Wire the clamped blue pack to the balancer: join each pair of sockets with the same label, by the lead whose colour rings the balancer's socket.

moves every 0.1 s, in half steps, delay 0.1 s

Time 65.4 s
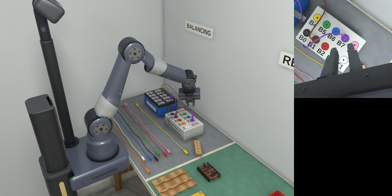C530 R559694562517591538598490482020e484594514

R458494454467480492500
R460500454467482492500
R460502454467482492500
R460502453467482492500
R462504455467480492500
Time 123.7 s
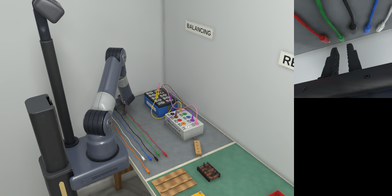C530 R446735646463557573411500454018e461622571

R492528516500498500500
R498524506
R498518499
R499510497
R499506497
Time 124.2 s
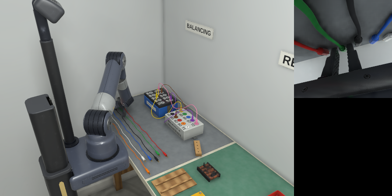C530 R444741649462557573412500453018e459630576

hold
hold
R499504497498500499482
R499502497
hold
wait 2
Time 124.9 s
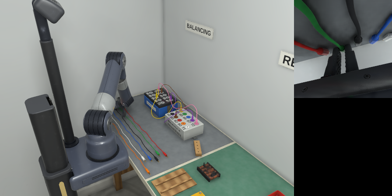C530 R444741649462557573411500453011e459630576

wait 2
R499480497
R499456497
R503428497498490499500
R511410494494478498500
R530400490491470495500
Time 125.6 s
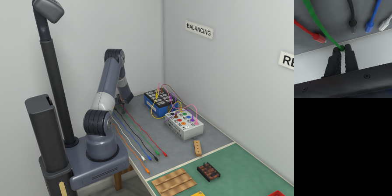C530 R444733649460558571413500451010e459623572

R544406487488466491500
R555416485485466488500
R560426484483468483500
R560432482482472480500
R562436483481474478500
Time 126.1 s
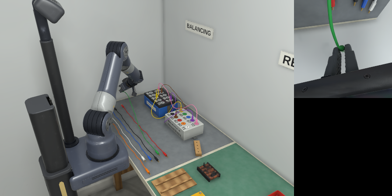C530 R456710646448569550430500428010e465610560

R562446483480476475500
R564454484480478473500
R568462483481480471500
R570468484483482472500
R570476486484484470500
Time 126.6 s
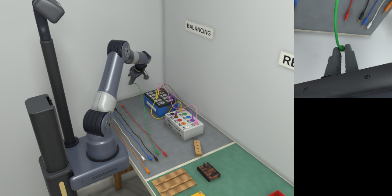C530 R472697643457586528446500416010e467609557

R570482486482486468500
R570488486483488466500
R570492486485488466500
R570496486485490466500
R570498486486490465500
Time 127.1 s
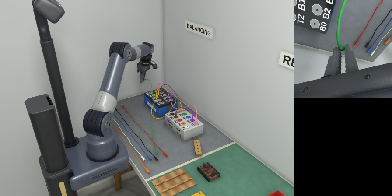C530 R493691639484599507458500409010e469612560

R570498486486492465500
R569494488486492463500
R569496488486494463500
R567498487488494463500
R569502488488494463500
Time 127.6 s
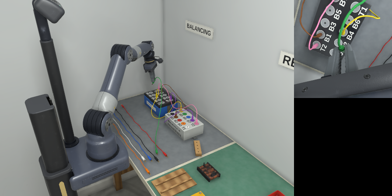C530 R511691636514599495465500406010e469616564

R567508487488496465500
R560522489488496463500
R551534490490496464500
R533552493492498476500
R517562496496500488500
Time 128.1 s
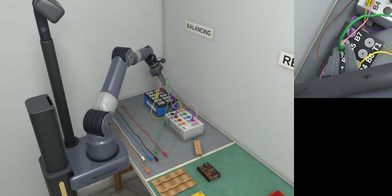C530 R530695633549586484469500405010e470621568

R506560496498500495500
R500544496
R497520497
R497506497
hold
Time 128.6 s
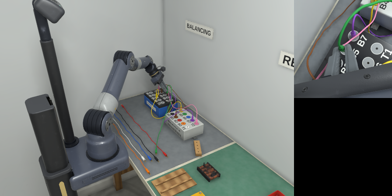C530 R532708633554582482469500405010e471627571

hold
R503508497501500498500
R506518496500500496500
R506520496
R501514498
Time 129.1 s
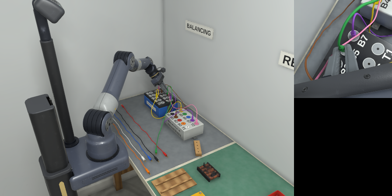C530 R532710633554582482469500405010e471628572

R499512497
R499510497
hold
R499502497
hold
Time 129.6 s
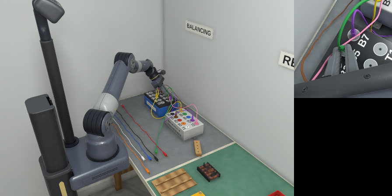C530 R533714633555581482469500405010e471630573

hold
R499506497
R499514497
R501522496501500503500
R501526496500500504500
